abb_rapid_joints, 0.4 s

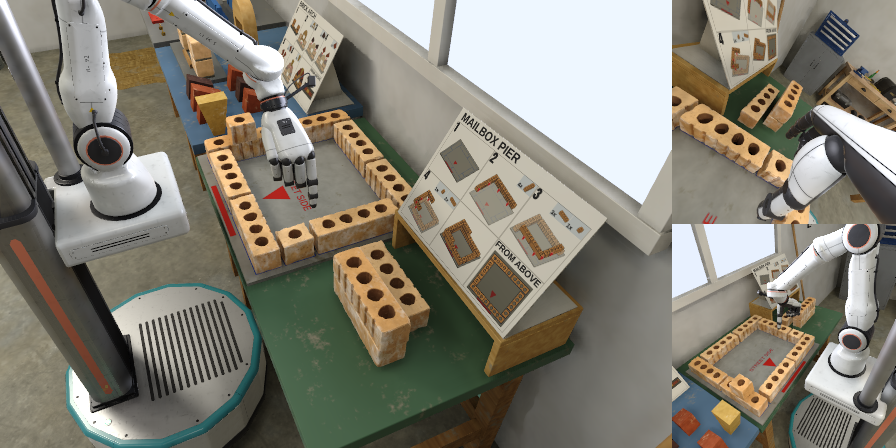R joints 1 4 131 -64 62 104, 476 -135 196, 4 2 -100, 1 -100 -2, 87, tips 22 -7 177, 21 140 178, 9 62 105, -14 57 94, -30 55 85. Torso joints 498. Base. Camera 167 -1084 961, 29 68 -67, 92 -40 -1
MoveAbsJ [0.9,4.1,130.6,-64.0,62.3,104.4], vmax, fine, tool0;
g_MoveTo 87.2;
Set_thumb [21.6,-7.4,176.8];
Set_index [21.2,140.3,178.2];
Set_middle [9.1,62.0,105.0];
Set_ring [-14.4,56.7,93.8];
Set_little [-30.3,55.1,84.6];
Set_torso [498.1];
Set_base [0.0,0.0,0.0];

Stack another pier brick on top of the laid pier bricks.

MoveAbsJ [14.7,8.1,126.3,-66.4,54.1,98.6], vmax, fine, tool0;
g_MoveTo 86.9;
Set_thumb [21.7,-7.3,176.9];
Set_middle [9.1,62.0,104.6];
Set_ring [-14.5,57.3,93.3];
Set_little [-29.9,55.0,84.7];
Set_base [0.1,0.0,0.0];
